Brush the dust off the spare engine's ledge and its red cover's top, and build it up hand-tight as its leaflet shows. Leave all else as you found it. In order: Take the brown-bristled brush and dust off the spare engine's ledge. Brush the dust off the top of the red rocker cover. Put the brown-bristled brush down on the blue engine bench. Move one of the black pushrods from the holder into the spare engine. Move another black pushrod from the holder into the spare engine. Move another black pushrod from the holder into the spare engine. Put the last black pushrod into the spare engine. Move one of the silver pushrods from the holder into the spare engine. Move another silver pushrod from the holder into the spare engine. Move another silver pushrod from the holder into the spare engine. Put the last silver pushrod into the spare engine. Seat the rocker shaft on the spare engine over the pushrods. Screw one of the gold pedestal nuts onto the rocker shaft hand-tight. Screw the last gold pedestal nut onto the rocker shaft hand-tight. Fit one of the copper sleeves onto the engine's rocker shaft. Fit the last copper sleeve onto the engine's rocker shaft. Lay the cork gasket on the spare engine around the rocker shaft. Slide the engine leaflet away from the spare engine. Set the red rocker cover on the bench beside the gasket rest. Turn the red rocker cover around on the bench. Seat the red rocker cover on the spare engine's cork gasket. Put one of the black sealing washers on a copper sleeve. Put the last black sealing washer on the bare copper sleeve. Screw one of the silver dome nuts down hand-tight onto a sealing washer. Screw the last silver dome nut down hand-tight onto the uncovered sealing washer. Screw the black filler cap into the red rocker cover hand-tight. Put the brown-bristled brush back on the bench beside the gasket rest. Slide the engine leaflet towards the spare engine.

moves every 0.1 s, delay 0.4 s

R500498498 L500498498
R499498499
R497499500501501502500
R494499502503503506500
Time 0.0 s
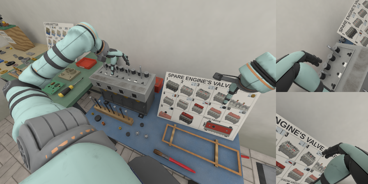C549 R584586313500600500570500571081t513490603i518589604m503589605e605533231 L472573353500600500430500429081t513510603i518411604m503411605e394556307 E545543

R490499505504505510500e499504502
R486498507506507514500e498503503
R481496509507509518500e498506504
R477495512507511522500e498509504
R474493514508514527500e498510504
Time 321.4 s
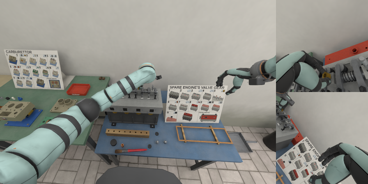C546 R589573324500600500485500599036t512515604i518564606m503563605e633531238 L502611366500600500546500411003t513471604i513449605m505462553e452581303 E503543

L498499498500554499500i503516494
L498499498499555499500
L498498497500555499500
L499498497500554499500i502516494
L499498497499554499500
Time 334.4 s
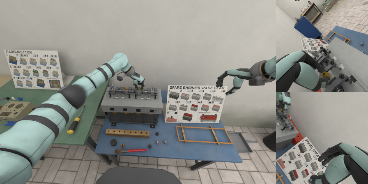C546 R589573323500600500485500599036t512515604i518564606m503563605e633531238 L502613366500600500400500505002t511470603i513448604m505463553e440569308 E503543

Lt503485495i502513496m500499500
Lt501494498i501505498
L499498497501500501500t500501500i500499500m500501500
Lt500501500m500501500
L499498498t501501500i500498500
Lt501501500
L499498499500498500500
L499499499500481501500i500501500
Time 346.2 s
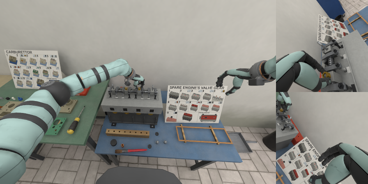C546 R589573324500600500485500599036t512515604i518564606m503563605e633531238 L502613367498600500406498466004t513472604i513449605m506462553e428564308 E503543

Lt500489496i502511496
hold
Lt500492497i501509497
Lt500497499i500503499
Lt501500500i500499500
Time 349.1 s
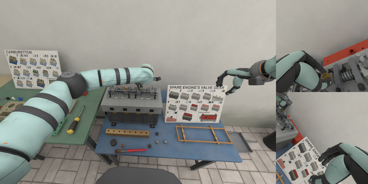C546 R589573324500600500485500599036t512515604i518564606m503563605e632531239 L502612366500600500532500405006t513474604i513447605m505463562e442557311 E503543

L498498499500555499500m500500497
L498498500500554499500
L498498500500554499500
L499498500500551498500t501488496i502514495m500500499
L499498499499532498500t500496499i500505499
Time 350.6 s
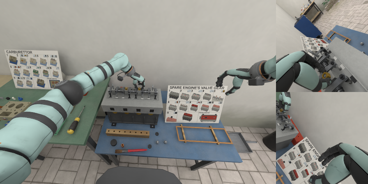C546 R589573324500600500485500599036t512515604i518564606m503563605e633531238 L503613366500600500400500502007t514473604i514445605m505463556e439564309 E503543

L500498499500449499500t500501500
L500498500501447500500i500502499e524489506
L499498500501446501500t499501501i499500500m500500506
L499498499501446501500t500501501i499500500
L499498499501447501500t500495499i500506499m500500503
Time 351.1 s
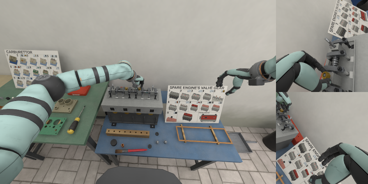C546 R589573324500600500485500599036t512515604i518564606m503563605e633531239 L503613366499600499438499422007t513474603i513445605m505463556e426557309 E503543

L499497499501464501500t500498500i500503500m500500501
Lt501495499i501503499
L498499499499516501500t501489497i502509497m500500498
L498499498499540500500t502482493i503517493m500500497e466501500
L497498498500551499500
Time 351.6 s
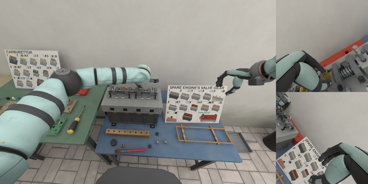C546 R589573324500600500485500599036t512515604i518564606m503563605e633531239 L503613366501600500534500406008t513475604i513447605m505464562e444554311 E503543

L498498499500555500500t501483494i502517493m500500497
L498498499500554500500
L499498499499552499500m500500497
L499498499499552499500i503517493
L498498500500552499500
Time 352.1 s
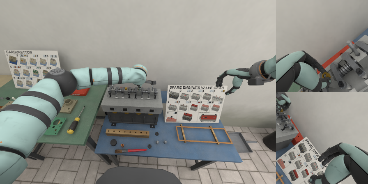C546 R589573324500600500485500599036t512515604i518564606m503563605e633531239 L503613366500600500496500400003t514471603i513449604m505464559e434554311 E503543

L498498500500552499500m500500498
L498498500500553499500
L499498499500540498500
L499498499500518498500m500499498
hold
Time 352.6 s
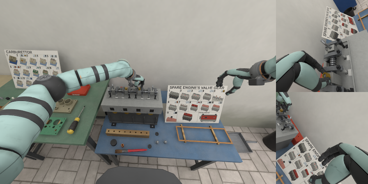C546 R589573324500600500485500599036t512515604i518564606m503563605e633531238 L503613366498600500413498450003t513471604i513449604m506463556e427560309 E503543

hold
Lt500485494i503516494
L499498498t500493498i501508498
L499498498500497500500t500501500i500499500
L499498499500477500500
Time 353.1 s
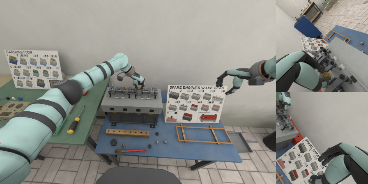C546 R589573324500600500485500599036t512515604i518564606m503563605e633531238 L502613366500600500400500504003t514471604i513449604m506463553e438564310 E503543

L498498499500456501500t501501500i500498500
L498498497500450500500t500501500e470479499
L499498497501451499500
L500499498501451499500
L500499498500449499500
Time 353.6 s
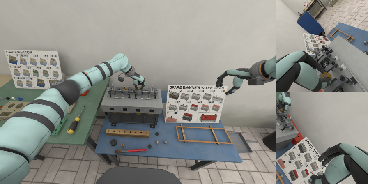C546 R589573324500600500485500599036t512515604i518564606m503563605e633531238 L502613366499600500401499488006t513473604i513447605m506462553e434564309 E503543

L500498499500447499500
L499497500501446500500i500499500m500501505
L499498499501446501500t499499500i500501500m500501509
L500498499501446501500t500492498i501508498m500501507
L500497499501462501500t501484495i502515495m500500501
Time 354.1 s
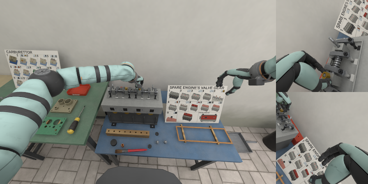C546 R589573324500600500485500599036t512515604i518564606m503563605e633531239 L502613366499600499453499412008t513474604i513445605m506462553e428553310 E503543

Lt503481493i503517494m500500497
L498498499500513501500e492498501
L498499499499538500500t503482493i503516494m500500497
L498498498499551500500
L498498498500554500500t503483494m500500497
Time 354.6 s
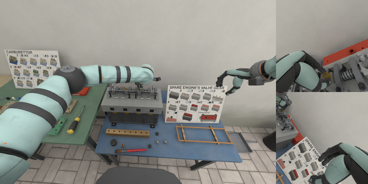C546 R589573324500600500485500599036t512515604i518564606m503563605e633531239 L502613366501600500543500410004t512472604i513448604m506464560e446551312 E503543

L499499499500554500500
L500498498499553500500
L499498498499552499500m500499499
L499498499500550499500
L499498499500550499500
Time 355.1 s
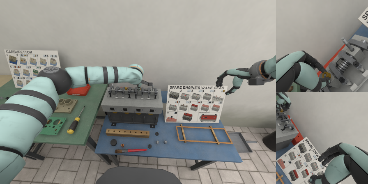C546 R589573324500600500485500599036t512515604i518564606m503563605e633531238 L503613366499600500478500403002t512471603i515448605m506464555e432552311 E503543

L499498499499552499500t505484494m500499499
L500498499499544498500t503491497i501509497
L500498498500522498500t500499500i500501500m500501500
L500498497501506500500t499501500i500499500m500501501
Li500498500
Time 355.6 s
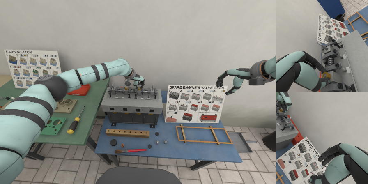C546 R589573324500600500485500599036t512515604i518564606m503563605e633531238 L502613366498600500406498465002t511470603i515448605m506463554e429560309 E503543

Lt500500499i500498500
hold
L499498500500489500500
L498498500500467501500i500501500
L498499499500452501500i500502500e465481498
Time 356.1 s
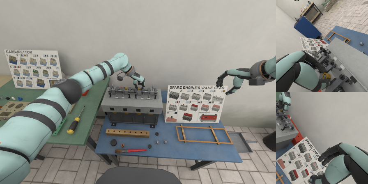C546 R589573324500600500485500599036t512515604i518564606m503563605e633531238 L503613366500600500400500505006t511473604i515447605m506463554e438563310 E503543

L498499497501450499500
L499498497501451498500t500501500i500501500m500500501
L500498498500451499500
L499498499500451500500
L499498500501449500500
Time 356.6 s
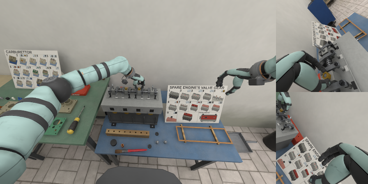C546 R589573324500600500485500599036t512515604i518564606m503563605e633531238 L502613366498600500408498462006t511473603i515446605m506463554e428559309 E503543

L499498499501446500500t502500501i498499500m499500508
L499498499501445500500i498501500
L499498499501450501500t502494499i499507498m500500505
L499497498500469501500t502486495i502515495m500500498
L499498498500493501500t502481493i503517493m500500497
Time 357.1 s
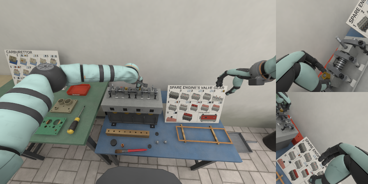C546 R589573324500600500485500599036t512515604i518564606m503563605e633531239 L502613366500600499477499403007t511474603i515446605m506463555e432549311 E503543

L499498499500521501500t502484494
L498498498500543500500t502484494i503517493m500500497e463501500
L498498498500553500500
L499498498499554500500
L499498498499552500500m500500497
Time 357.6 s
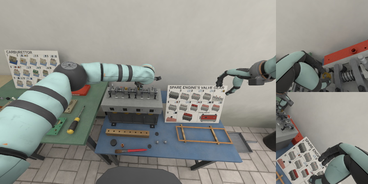C546 R589573324500600500485500599036t512515604i518564606m503563605e632531238 L502613366500600500543500410003t512472603i513449604m505463559e447548312 E503543

L499498498499551499500
L499498498500550499500
L499498498500549499500m500499498
L499498499499550499500
L499498499499552499500
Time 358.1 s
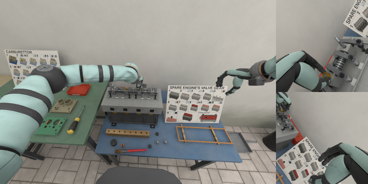C546 R589573324500600500485500599036t512515604i518564606m503563605e633531238 L503613366499600499453499412002t513471603i513449604m505463556e429551310 E503543

L499498498500540498500
L500498497501518498500
hold
hold
Lt503485495i503516494
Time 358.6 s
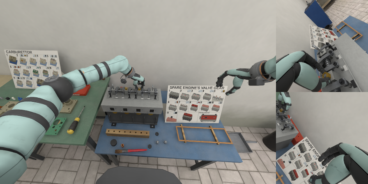C546 R589573324500600500485500599036t512515604i518564606m503563605e633531238 L503613366499600499401498489003t512471603i513449604m505462553e434561310 E503543

Lt501493498i501508498
L499497498t501500500i499500500
Lt500501500i499499500
Lt501501500i500498500
Lt501501500
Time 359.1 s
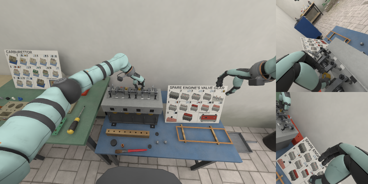C546 R589573324500600500485500599036t512515604i518564606m503563605e633531238 L503613366501600500400501505003t512471603i513449604m505462553e438562310 E503543

hold
L499499500500485501500
L498499500500463501500e468488499
L497499498500451500500i500501500
L498498497500450499500
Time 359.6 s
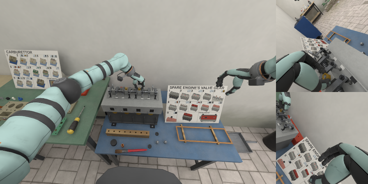C546 R589573324500600500485500599036t512515604i518564606m503563605e633531238 L503613366500600500400500504007t512474604i513447605m505462553e438562310 E503543

L499498497501451499500i500502499
L500499498501451499500
L499498499501450500500
L499498500501448500500i501503499
L499498500501446500500t501499501i500498501m500501510
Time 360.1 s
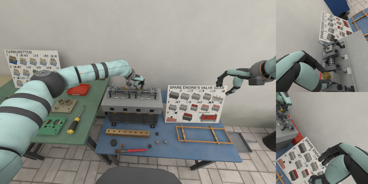C546 R589573324500600500485500599036t512515604i518564606m503563605e633531238 L503613366499600499419499442008t512474604i513446605m505462553e427553310 E503543

L498498499501446501500t501499500i500501500m500501509
L498497498501453501500t502491498i501507498m500500506
L499497499501473501500t502483494i502517494m500499498
L499498499501498501500t502482494i503517494m500500497
L498498499500526501500e480498501
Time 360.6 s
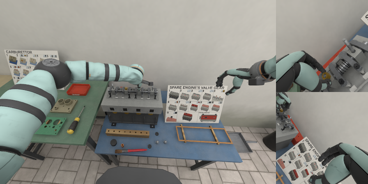C546 R589573324500600500485500599036t512515604i518564606m503563605e633531238 L503613366501600499503499400007t512474604i513446605m505463555e438545312 E503543

L498498499500546501500m500500497
L499498499500553500500t502484494i501516494
L499498499499554499500
L499499498499552499500t503484494m500500498
L499499498500550500500
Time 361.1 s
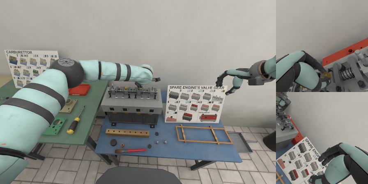C546 R589573324500600500485500599036t512515604i518564606m503563605e632531239 L502613366500600500528500404002t512471604i515449604m505463558e444545312 E503543

L499498499500549499500m500500498
L499498499500548499500
L499498499500549499500
L500498499500552499500
L500498497500538499500t498486494m500499499
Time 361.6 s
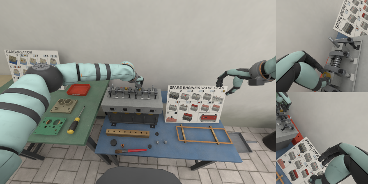C546 R589573324500600500485500599036t512515604i518564606m503563605e633531238 L503613366498600499435498424002t513470604i513448605m505463555e427549310 E503543

L500498496500516499500t495487495i503516494
L500498496
hold
Lt496487495i503514494
Lt500494498i501506498
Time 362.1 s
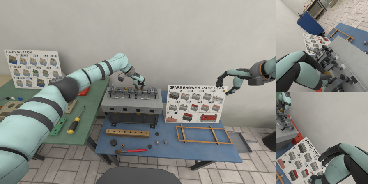C546 R589573323500600500485500599036t512515604i518564606m503563605e633531238 L502613366500600500400500501002t518470604i513448605m505463553e437561310 E503543

Lt503500500i499498500
Lt503501500i499497501
Lt502502500i499497501
Lt501502500i500497500
Li500498500
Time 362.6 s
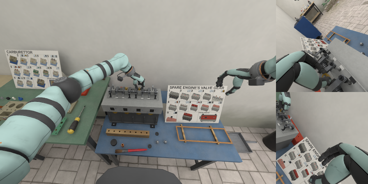C546 R589573324500600500485500599036t512515604i518564606m503563605e633531239 L503613366500600500400500504003t515471604i514450604m505462553e439562311 E503543

hold
L499498498500499500500t498503500m500501504
L498498499500483500500t497503500m500502506
L498499499500461501500t496503500m500501507e466485499
L498499498501452500500m500502504
L498499497501452499500t498501500m500501503
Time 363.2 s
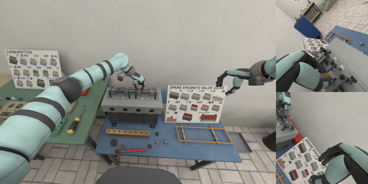C546 R589573324500600500485500599036t512515604i518564606m503563605e633531238 L503613366500600500400500504008t518474604i513445605m505462553e439561310 E503543

L499498497500453499500t499496500i500504500m500499503
L500498498500453499500
L500497500501457499500t499496500i499499500
L499497501501475500500t499497501
L498498499501497500500i500501500
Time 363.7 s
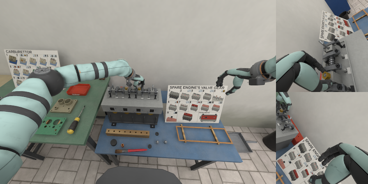C546 R589572324500600500485500599036t512515604i518564606m503563605e633531238 L503613366499600500419499442010t514477604i513444605m506465560e427550310 E503543

L497499498500520500500t501489496i502514496m500500499
L498499498499538500500t503477490i505526490m500500497
L499499499499545500500t503471484i506532483
L499498501500546500500t503474486m500500497e497536497
L499498500500547499500t502473486i506531484m500500497
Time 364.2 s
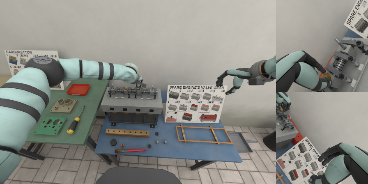C546 R589573324500600500485500599036t512515604i518564606m503563605e632531239 L502612366500600500461500408007t513473605i513444605m506463562e430543311 E503543

L499498499500551499500
L500498498500543499500t498474486m500500497
L500498496500522499500t495475487
Lt493477488i506528485m500500497
L499497496500501500500t491478489i505526486
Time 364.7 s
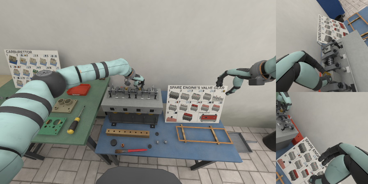C546 R589573324500600500485500599036t512515604i518564606m503563605e633531238 L502613366498600500406498465001t518469603i513448605m506463559e429556310 E503543

L498498496t490479490i505525487m500500498
Lt491480491i505524489m500499498
Li504521490 E507505
E529523
Li504520490 E559546
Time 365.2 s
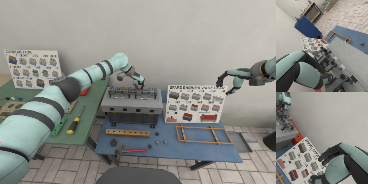C546 R589573323500600500485500599036t512515604i518564606m503563605e633531237 L503613366500600500400500504000t521469603i513449605m506463555e438561310 E503543

L498498503 E582564
E586567
E567552
hold
hold
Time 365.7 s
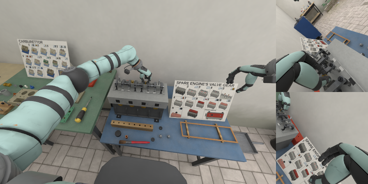C550 R599571315500600500496500600036t512515604i518564606m503563605e634530227 L518611366500600499401500516000t515469603i514453604m506462553e448559319 E510548

hold
hold
hold
hold
hold
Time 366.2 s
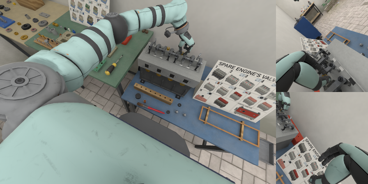C565 R623566284500600500529500596036t512515604i518564606m503563605e627525189 L562606358500600499411500546000t515469603i514453604m506462553e480554335 E528563

L499499501500500500500
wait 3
Lt498487495i502512495
Lt499498499i500502499
Lt500501500i500499500
L499499501t500501500i500499500
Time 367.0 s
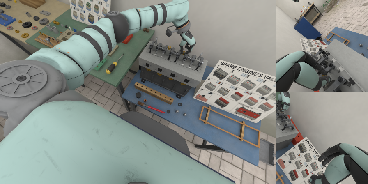C565 R623566283500600500529500596036t512515604i518564606m503563605e627524188 L562606357500600499412501547000t514469603i514453604m506462553e481554335 E528563

Lt499501500i500499500
Lt499502500i500498500
Lt498507500i499493500m500501502
Lt497509500i499490501m500501503
Lt498507500i499492501m500501506
Lt499503501i500497501m500501506
